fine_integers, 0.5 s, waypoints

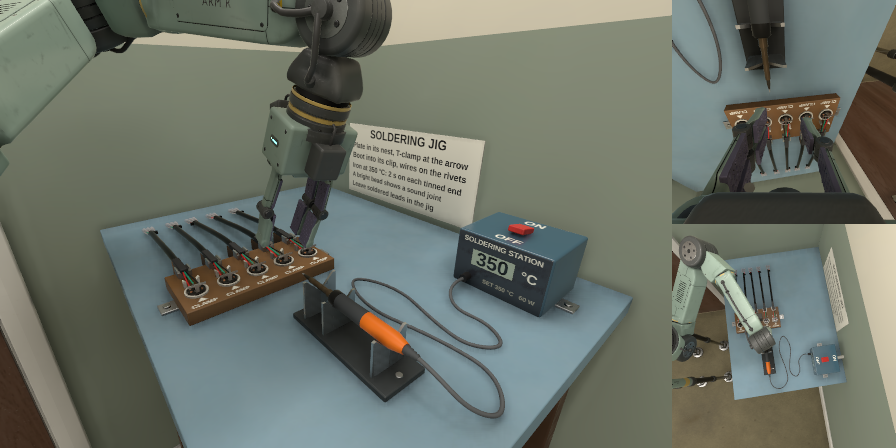R 552 2 108, -10 34 -93, -98 11 14, 43. Base. Camera 325 -343 283, 62 68 -38, 74 -68 0
55155,167,10798,-19357,22191,4891,4298,0,0,0

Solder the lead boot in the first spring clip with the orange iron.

55420,-12987,10693,-17449,20334,8490,4300,4,21,-2
